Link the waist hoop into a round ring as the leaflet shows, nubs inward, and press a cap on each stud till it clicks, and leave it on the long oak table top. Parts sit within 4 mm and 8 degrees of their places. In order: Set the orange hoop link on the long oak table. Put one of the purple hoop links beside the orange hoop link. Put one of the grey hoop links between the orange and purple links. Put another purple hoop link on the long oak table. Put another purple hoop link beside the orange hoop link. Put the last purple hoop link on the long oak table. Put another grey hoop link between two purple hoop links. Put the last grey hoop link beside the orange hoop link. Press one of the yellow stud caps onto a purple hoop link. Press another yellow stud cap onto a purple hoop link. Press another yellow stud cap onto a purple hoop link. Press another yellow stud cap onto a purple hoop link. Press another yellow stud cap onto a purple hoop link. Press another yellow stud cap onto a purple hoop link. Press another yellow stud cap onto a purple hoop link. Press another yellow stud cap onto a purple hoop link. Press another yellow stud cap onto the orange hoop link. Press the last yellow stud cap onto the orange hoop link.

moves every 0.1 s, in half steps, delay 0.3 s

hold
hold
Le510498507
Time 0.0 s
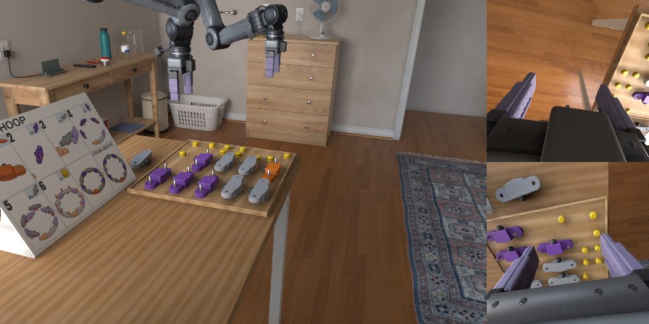C523 R452581582500600500528500596094e404491531 L532572641500600500471500404094e475546705

hold
Le510498507
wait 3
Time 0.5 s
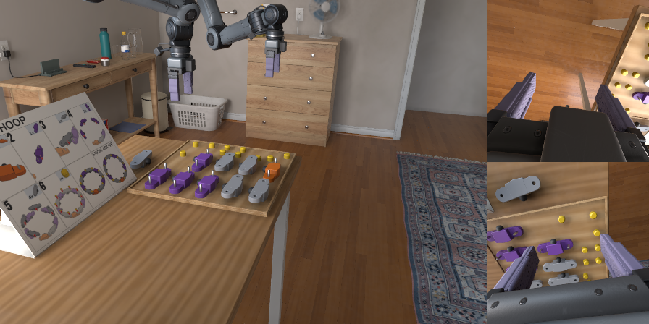C523 R452581582500600500528500596094e404491531 L532572641500600500471500404094e477546706

B505498498
B514494495
B526489492
B537484489
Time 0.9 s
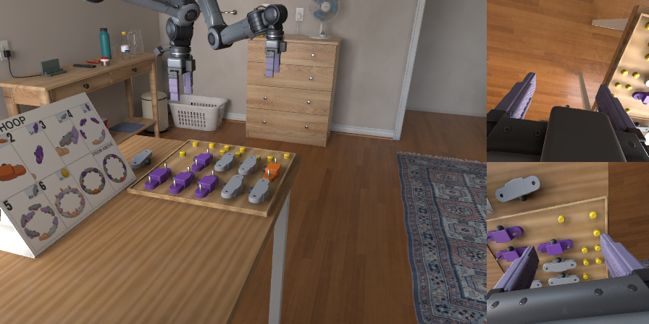C523 R452581582500600500528500596094e404491531 L532572641500600500471500404094e477546707

B546479485
B551477483
B555475482
B556475482
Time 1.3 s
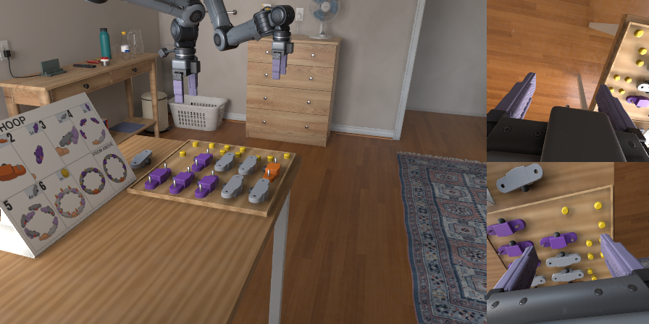C523 R458581574500600500531500595094e409491524 L539572631500600500469500405094e487546698

B555476482
B551478483
B544480486
B535484489
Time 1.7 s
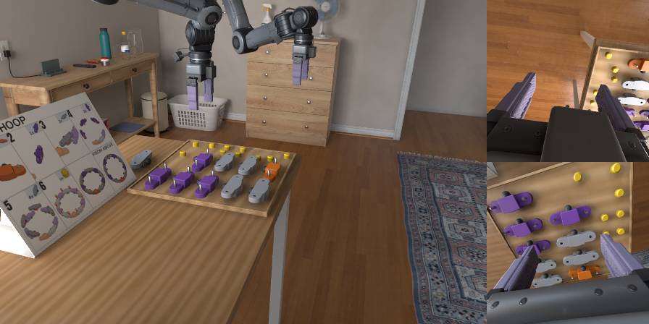C523 R473581554500600500536500593094e420491508 L557572607500600500464500407094e507546677

B525489492
B514494495
hold
hold
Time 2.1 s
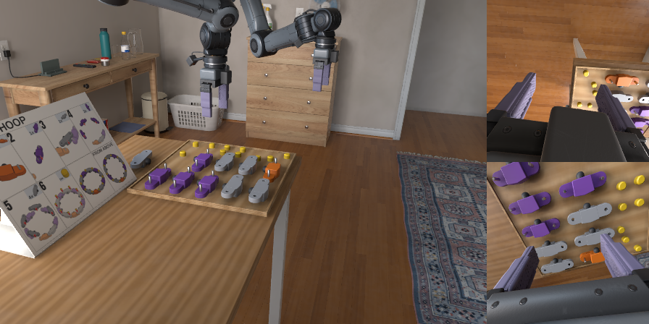C523 R485580536500600500540500592094e431491492 L571572585500600500459500409094e526546656

hold
hold
hold
hold
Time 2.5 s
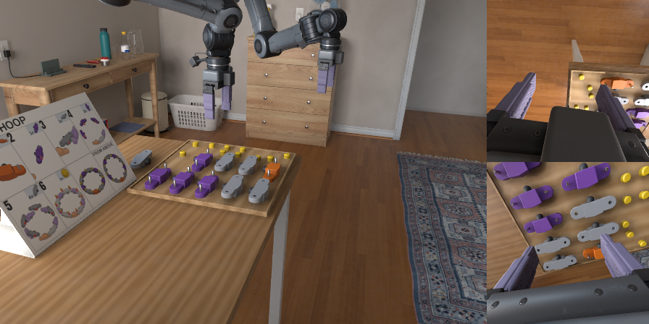C523 R485581535500600500541500591094e431491491 L572572583500600500459500409094e527546655

R511512503500486500500 L517500511501496499500
R528526505500468500500 L541500523503492494500
R544540509500452500500e543542505 L569496538504490493500
R554548510500440500474e558538503 L584494551504486490500
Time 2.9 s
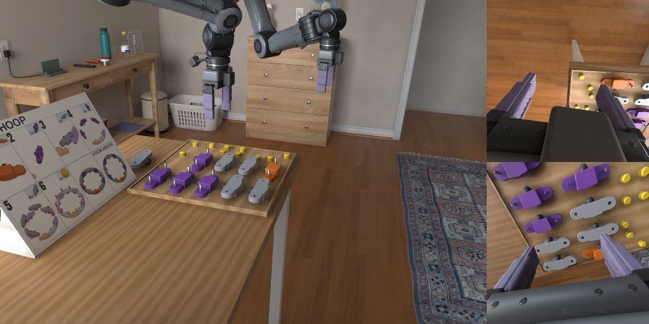C523 R485581535500600500539500592094e432493491 L572572583500600500459500409094e527545656

R562554510500430500500e561546509 L596490559505482489500
R564560512500424500500e558552517 L602484568505480489500
R565562513500424500500e557552522 L603478572504480487500
R567560512499424499500e557548525 L602474573504480487500
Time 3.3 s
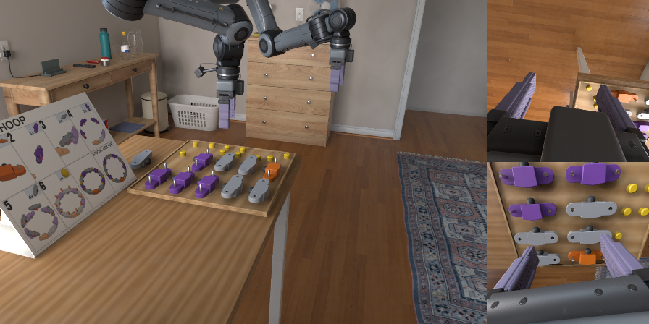C523 R496590536500600500500500600094e443503493 L588571592506600504468505405094e536544660

R565560510499424499500e557540525 L599468576504480487500
R564560512500424500500 L597464578503482486500
R560556510500430500500 L593460579501480487500
R554550510501436499500 L589454583501480487500
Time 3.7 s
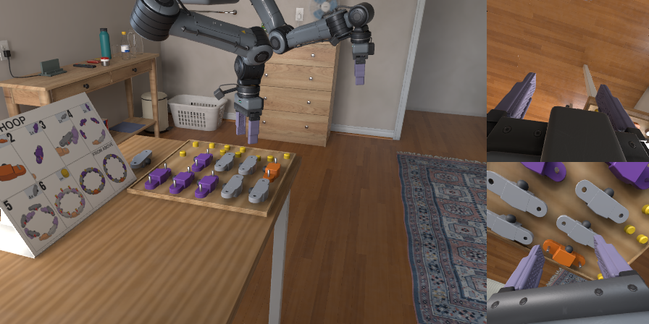C523 R510604539500600500445500583068e456513498 L611566608514599509484511402094e546540667

R543536508500448497500 L585450585501480487500
R531524505499462499500 L582448585500480486500
R520518503500474500500 L573448582500480486500
R514516503500484500500 L562450574500482489500
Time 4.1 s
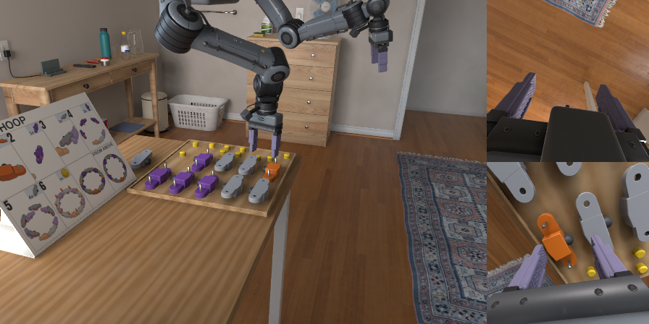C523 R522615541499600500413499549068e465518503 L629558624521597512499512401094e553536672

L545462557500488492500
L529474539500492494500
L513488518
L504496504
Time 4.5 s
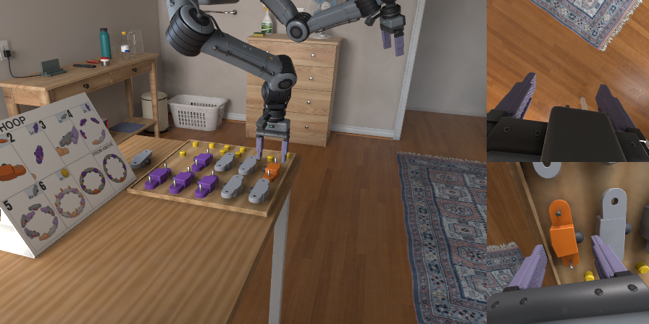C523 R527620542499600500404500528068e471520506 L647545644529594515516511402094e562529679

L500498500501500499500
hold
hold
R500514500
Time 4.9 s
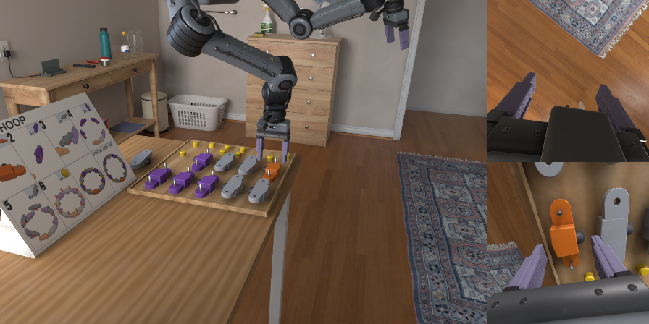C523 R527620542500600500404500529068e471520505 L650543647530594516518511402094e563528680

R499530501
R497536503
R499536501
R500530500
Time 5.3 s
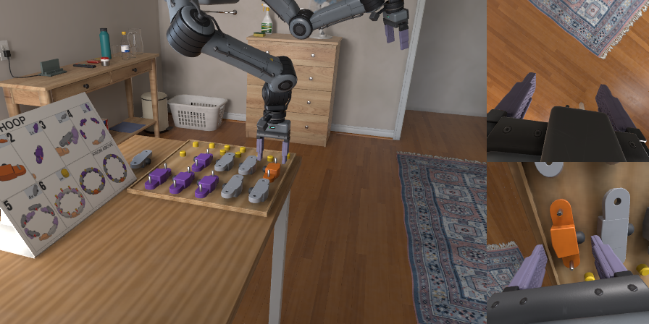C523 R528621542500600500404500529068e471520506 L650543647531594517519511402094e563528680

R500520500
R500510500
hold
R500500500501498499500
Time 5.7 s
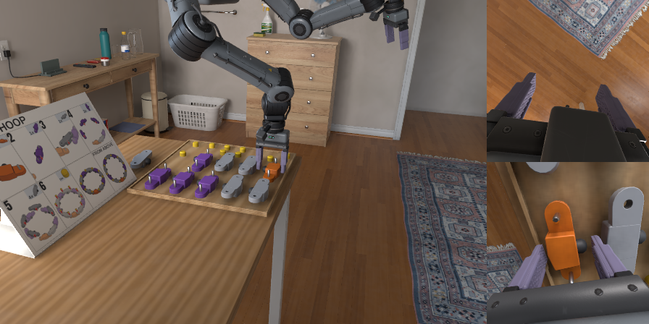C523 R527630542500600500404500529068e471524509 L650543647531594517519511402094e563528680

R500500500501498499460
R500500500500500500460
R500500500500500500460
R500500500500500500500
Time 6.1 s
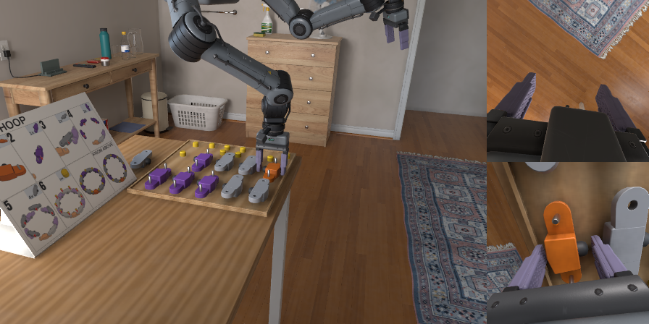C523 R527630542500600500404500528068e471524509 L650543647531594517519511402094e563528680

R500500500500500500460
R500500500500500500490
R500500500500500500490
R500500500500500500490
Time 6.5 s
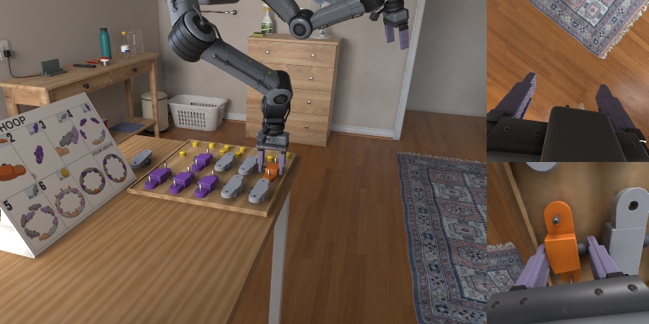C523 R527630542500600500404500528056e471524509 L650543647531594517519511402094e563528680

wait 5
R500484500
R500468500
R500456497
R499450496
R486456483500488500500
R467470465500474500500
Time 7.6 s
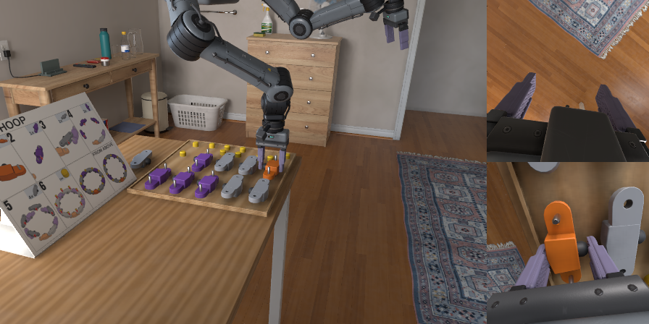C523 R527627542500600500404500528056e470523507 L650543647531594517519511402094e563528680

R444482446499460501500
R430490432500450500500
R421496423500442500500
R414498417501438501500
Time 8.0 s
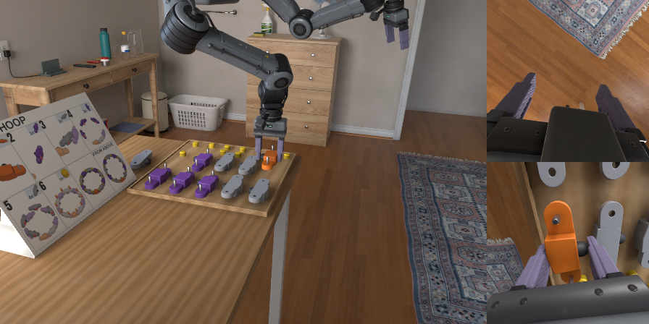C523 R524618538501600500402501518056e466517502 L650542647531594517519511402094e563528680

R414498414500436500500
R414500414500436500500
R412500415500436500500
R412500415500436500500
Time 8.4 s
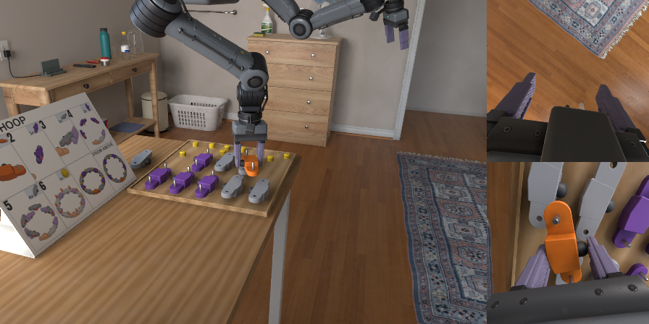C523 R506617522500600500403500476056e450506494 L650543647531594517518511402094e563528680

R414500414500436500500
R415500415500436500500
R424506423500442500500
R435512437500452500500
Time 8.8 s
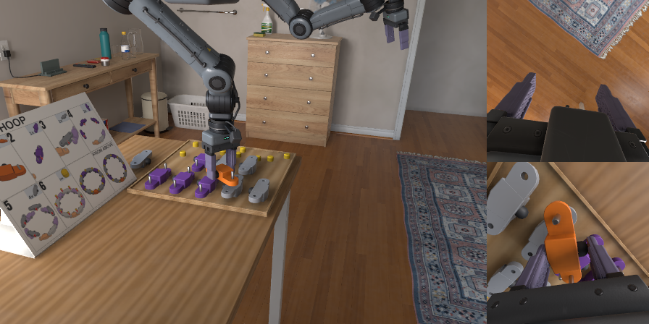C523 R487617503500600500426500432056e435494491 L650543647531594517518511402094e563528680

R454514455500466500500
R470520471500478500500
R487536485500488500500
R497548497
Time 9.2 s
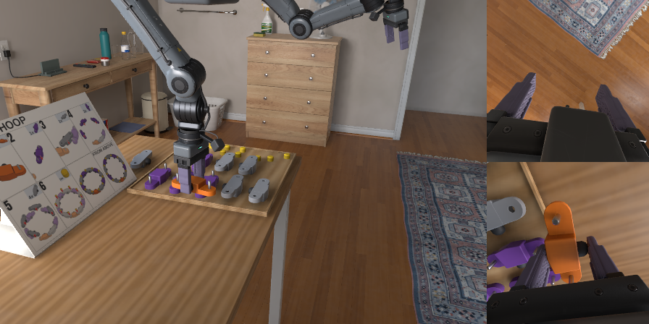C523 R470618486500600500461500408056e428486491 L650543647531594517518511402094e563528680

R500542503e524528501
R501526501
R503510497
hold
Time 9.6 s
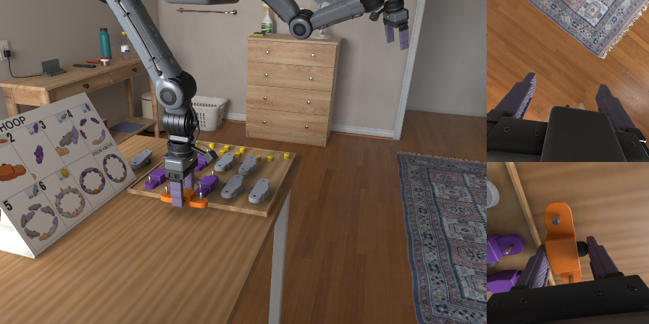C523 R466627483500600501472500404056e431492491 L650543647531594517519511402094e563528680

R499500501
hold
hold
hold
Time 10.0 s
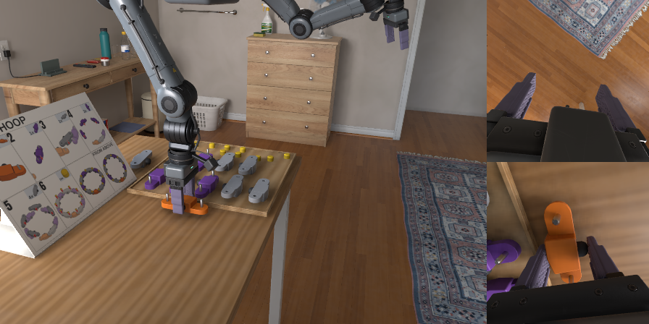C523 R466629482500600500472500404056e432493491 L650543647531594517519511402094e563528680

R500504500
R500508500
R500510500
R500508500
R500506500
R500506500499500499512
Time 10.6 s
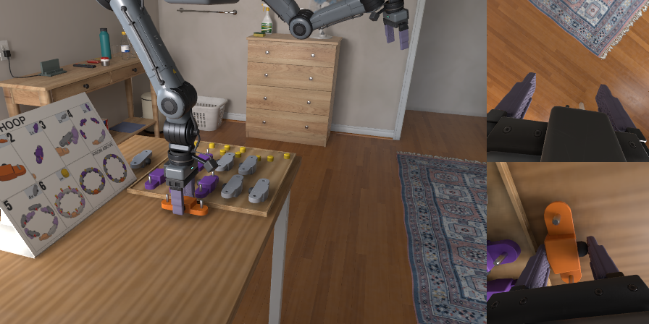C523 R466630482500600500472500404056e432494491 L650543647531594517519511402094e563528680

hold
hold
hold
hold
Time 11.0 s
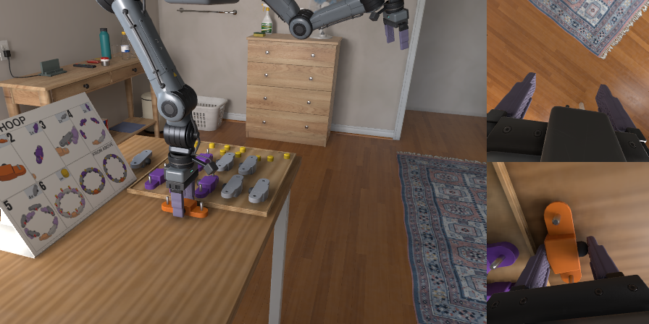C523 R466632483500600500472500404056e433495492 L650543647531594517519511402094e563528680

hold
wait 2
R500482500
R500462500
R500446497
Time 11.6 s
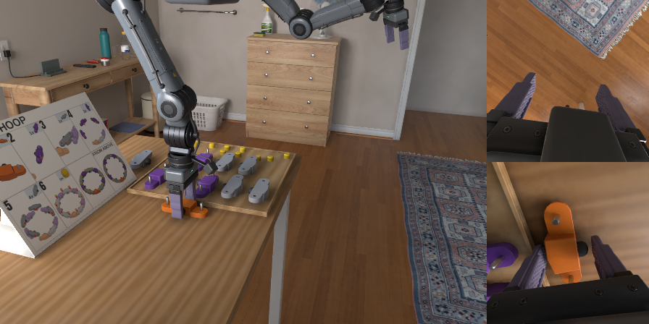C523 R466632483500600500472500404068e433495492 L650543647531594517519511402094e563528680

R500442503501498501500
R500452523501486501500
R504470548500472500500
R504484576500456500500
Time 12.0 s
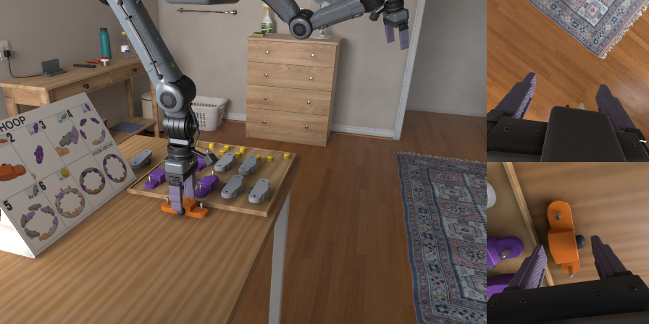C523 R466623483500600500472500404068e428487491 L650543647531594517518511402094e563528680

R503492598500444500500
R505496610500436500500
R506498617500432500500
R506500620500430500500
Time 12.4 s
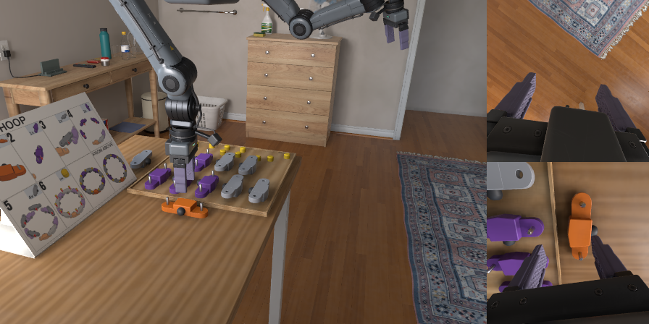C523 R466617492500600500492500400068e426484491 L650543647531594517519511402094e563528680

R505502622501430501500
R505502622501430501500
R505500619500430500500e535550507
R506500609500436500500e543552508
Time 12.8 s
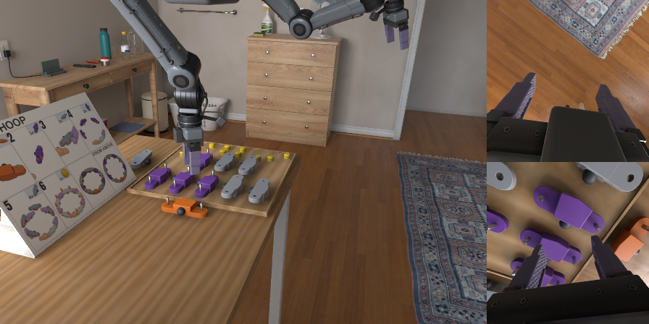C523 R468616518500600499543499409068e427488491 L650543647531594517519511402094e563528680

R507504596500444500500
R504512579500454500500
R501516562501466501500
R501516540501478501500
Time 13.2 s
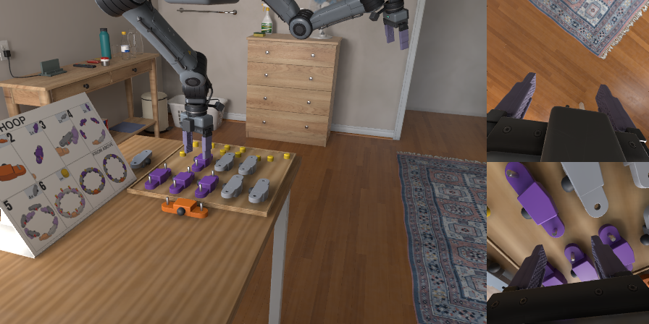C523 R469617547500600499585500448068e437502493 L650543647531594517519511402094e563528680

R502512524500486500500
hold
R500502503500498500500
hold
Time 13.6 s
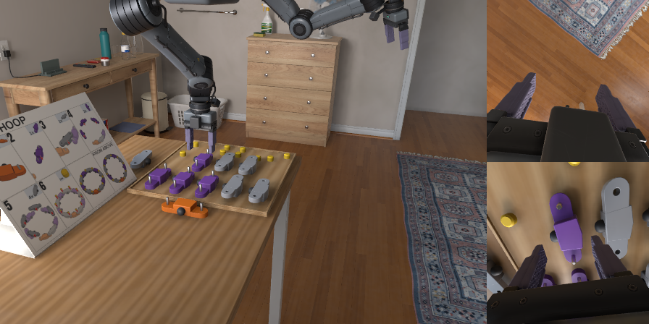C523 R470620559500600500595500469068e442510496 L650542647531594517519511402094e563528680

hold
R499514499
R499528499
R500536500
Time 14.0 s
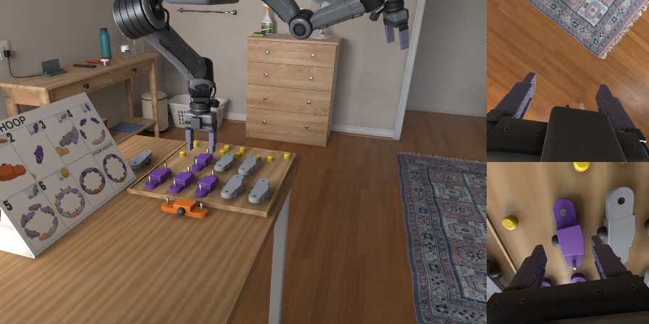C523 R470620559500600499596500471068e443510496 L650543647531594517519511402094e563528680

R500536500
R500530500
R500520500
R500510500
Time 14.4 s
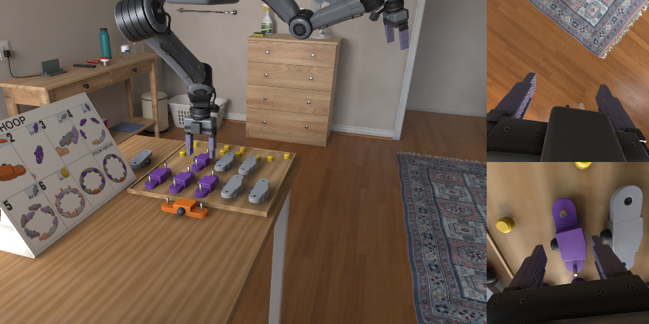C523 R470627559500600499596500471068e444513498 L650543647531594517519511402094e563528680

hold
hold
R500498500500500500460
R500500500500500500460
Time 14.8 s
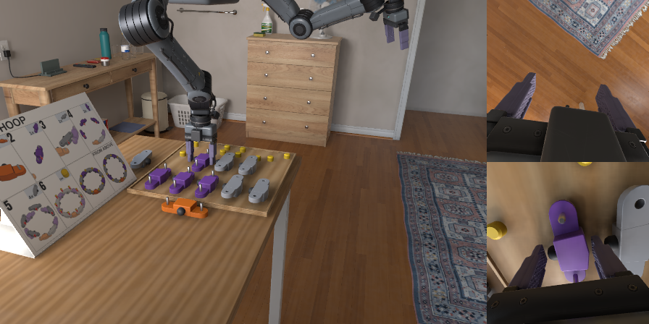C523 R470630559500600500596500471068e445515499 L650543647531594517519511402094e563528680

R500500500500500500460
R500500500
R500500500500500500460
R500500500500500500490
R500500500500500500490
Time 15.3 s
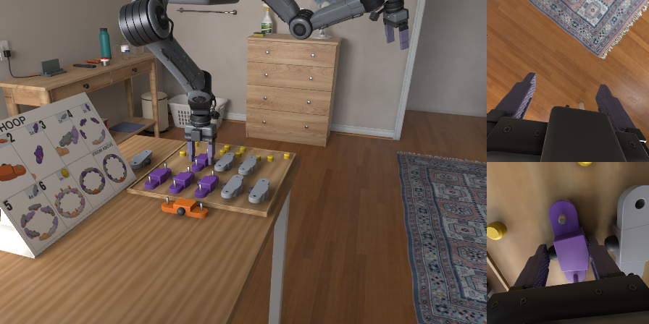C523 R470630559500600500596500471056e444515499 L650543647531594517519511402094e563528680

R500500500500500500490
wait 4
R500484500
R500468500
R500456497
R500450497500502500500
R494460486500514500500
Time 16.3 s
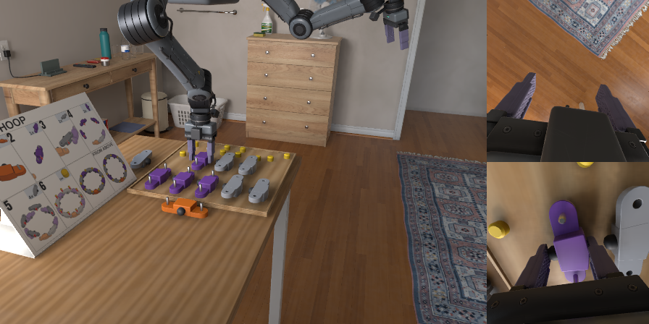C523 R470627559500600500596500471056e444513498 L650543647531594517519511402094e563528680

R487476473500528500500
R478484459500544500500
R475484448500558500500
R469490440500566500500
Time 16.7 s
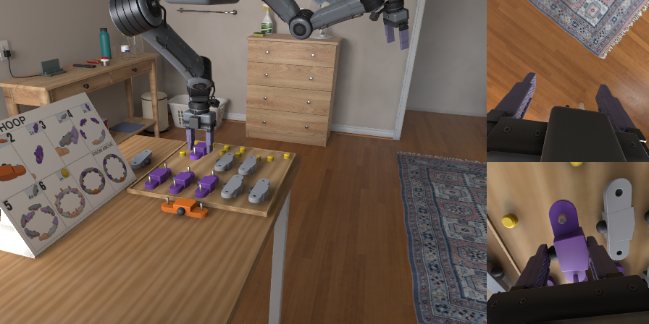C523 R469619557500600500593500464056e441508496 L650542647531594517519511402094e563528680

R468496435501570499500
R468500433501572499500
R466500431500572500500
R469500434500572500500
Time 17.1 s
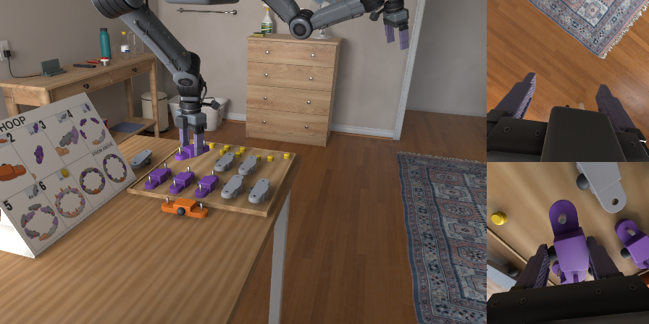C523 R463616545500600500568500427056e432498493 L650543647531594517518511402094e563528680

R469500434500572500500
R466498434500572500500
R466498434499572501500
R468500433499572501500
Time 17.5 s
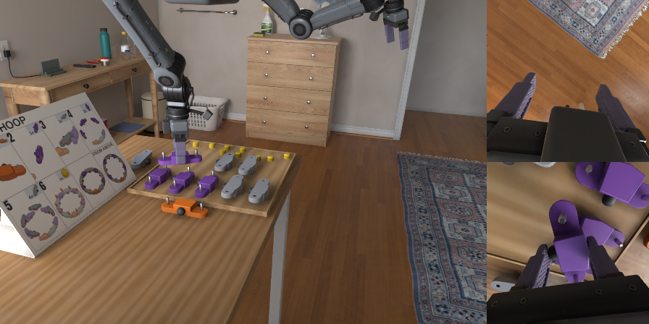C523 R456617530500600500518500402056e424488492 L650543647531594517518511402094e563528680

R468500433500572500500
R466500434499572499500
R466498434499572499500
R468498433500572500500
